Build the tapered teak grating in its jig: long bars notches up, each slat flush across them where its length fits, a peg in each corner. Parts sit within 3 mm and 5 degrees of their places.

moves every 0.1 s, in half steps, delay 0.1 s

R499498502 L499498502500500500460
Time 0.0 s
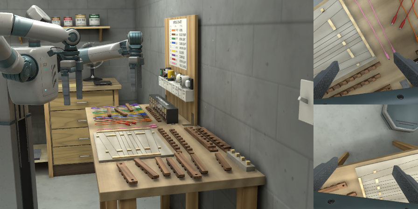C511 R413577652500600500517500599128e335494619 L473582759500600500516500599128e457530841

L499502515500498500460
L502508534500496498460
L510518565499494496460
L515528595499490494460
L520536621500488494480
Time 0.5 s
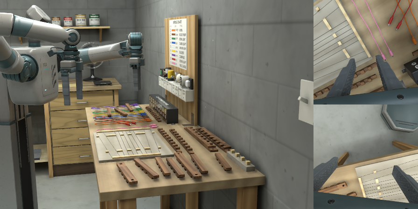C511 R413577652500600500517500599128e335494619 L475585767502600500513500599030e456532850

L521542635500486494500
L523544641500484494500
L524544645500484494500
L524544645500484494500
L524544645500484494500e443526619
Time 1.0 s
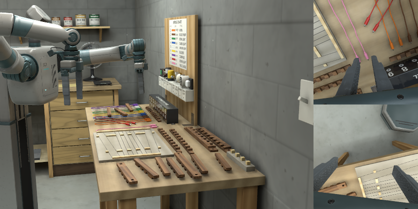C511 R413577652500600500517500599128e335494619 L480594797507600500502499600028e448540877

L524544645500484494500
L524544647500484494500
L524544645500484492500
L526544644502484491500
L526544644502486491500
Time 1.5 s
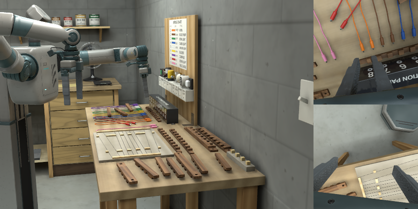C511 R413577652500600500517500599128e335494619 L485604828512599501490500599028e433546900

L524546645500486494500
L523552641500486494500
L522560637500486494500
L520570621500488494500e444516547
L517578601e457518533
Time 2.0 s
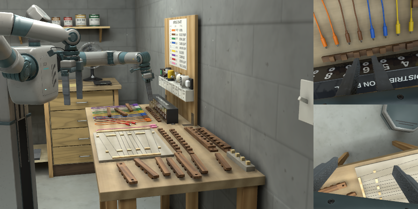C511 R413577652500600500517500599128e336494619 L490616858516599503480501598028e418551915

L512574571
L504562540
L500540518
L500520506
hold
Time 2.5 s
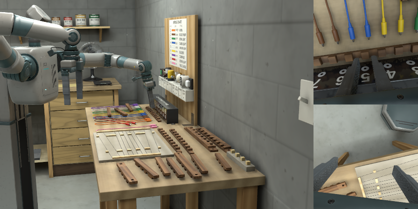C511 R413577652500600500517500599128e336494619 L492629867517599503479501598028e414554918

L498500499
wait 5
L496496499
hold
hold
hold
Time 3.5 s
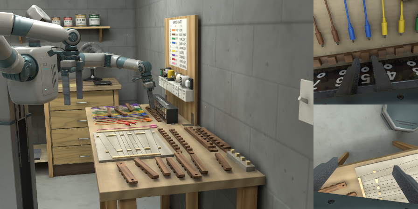C511 R413577652500600500517500599128e336494619 L492629867517598503479500598028e414554918

L498510500
L498522499502500500500
L498530499
L498528499
L498524500
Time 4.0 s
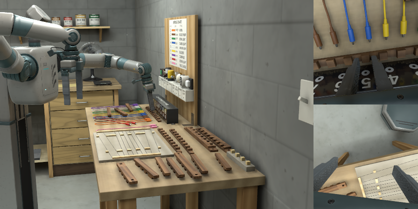C511 R413577652500600500517500599128e336494619 L492633867517598504479500598028e414555917

L498522500
hold
L498506500500500500472
hold
hold
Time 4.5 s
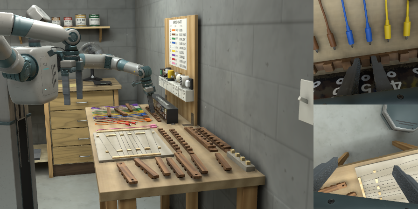C511 R413577652500600500517500599128e336494619 L492636867517598504479500598020e414556917

hold
L498494500
L498476500
L499452496
L496426474
L491412447
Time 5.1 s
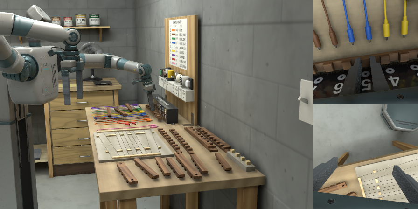C511 R413577652500600500517500599128e336494619 L492630866517598504479500598020e414555917

L489422406
L486444376e564484449
L484472353e576492434
L483486348e582498422
L480496346e583506411
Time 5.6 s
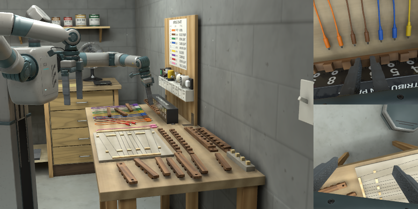C511 R413577652500600500517500599128e336494619 L489619841517598504478499598020e427552906

L480498346e583504403
L480498346
R496498501 L480498346
L482496344
L482498346
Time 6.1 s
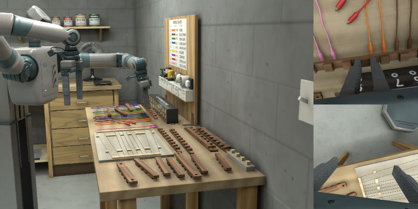C511 R413577652500600500517500599128e335494619 L486619807517598505478499598020e445553884

L482498346
L480498346
L480498346
L480498346
L483498348
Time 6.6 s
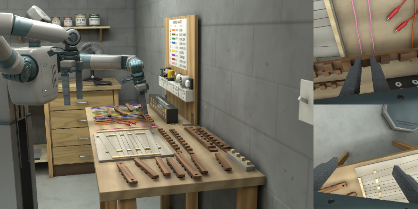C511 R413577652500600500517500599128e335494619 L483619773517598505478499598020e456554854

L483498348
L483498348
L481498348
L481496348
L481498348
